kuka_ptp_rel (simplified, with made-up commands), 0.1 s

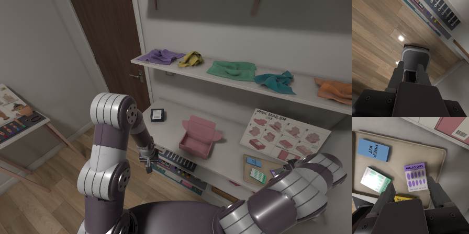R joints 65 60 27 44 18 45 -80, 338 -659 89, 23 2 -97, 4 -100 -1, 74. L joints -11 36 -3 135 -1 9 12, 362 128 168, 4 0 -100, 0 -100 0, 30. Torso joints 786. Base. Camera 24 -5 866, 72 -1 -70, -1 -100 0

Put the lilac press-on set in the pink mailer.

R: PTP_REL {A1 0.32, A2 1.04, A3 -0.67, A4 -0.95, A5 0.11, A6 0.63, A7 -0.34}
